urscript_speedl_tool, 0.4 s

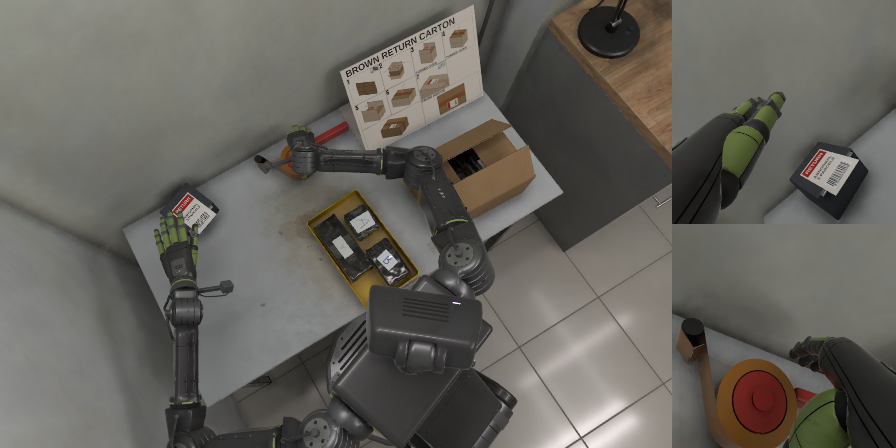R -195 1384 621, -1 100 0, -25 -1 97, 96, tips 16 -21 118, 21 115 119, 4 115 120, -13 116 117, -28 113 96. L -454 1272 316, -15 89 44, 29 46 -84, 29, tips 56 -104 74, 27 -143 97, 4 -153 102, -18 -145 98, -40 -123 85. Base. Camera 1482, -6 96 28, 100 6 0

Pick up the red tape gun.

speedl(in_tool([0.030, 0.011, 0.106, 0.00, 0.00, -0.06]), a=5) # right
rq_move(0) # right
set_thumb([0.000, 0.000, 0.000]) # right
set_index([0.000, 0.000, 0.000]) # right
set_middle([0.000, 0.000, 0.000]) # right
set_ring([0.000, 0.000, 0.000]) # right
set_little([0.000, 0.000, 0.000]) # right
speedl(in_tool([0.000, 0.000, 0.000, 0.00, 0.00, 0.00]), a=5) # left
rq_move(178) # left
set_thumb([0.000, 0.000, 0.000]) # left
set_index([0.000, 0.000, 0.000]) # left
set_middle([0.000, 0.000, 0.000]) # left
set_ring([0.000, 0.000, 0.000]) # left
set_little([0.000, 0.000, 0.000]) # left
set_base([0.000, 0.000, 0.000])
